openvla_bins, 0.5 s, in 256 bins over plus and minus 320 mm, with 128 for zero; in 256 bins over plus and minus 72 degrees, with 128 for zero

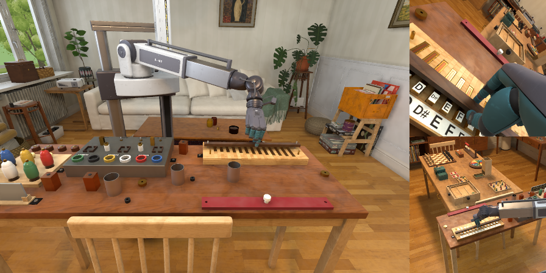R 206 24 801, -7 89 45, 1 46 -89, 0, tips 15 35 122, 16 62 122, 7 33 70, -8 29 64, -16 31 57. Base. Camera 426, 2 -90 -44

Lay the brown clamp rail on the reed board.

127 130 129 128 128 128 0 128 128 128 128 128 128 128 128 128 128 128 128 128 128 128 128 128 128
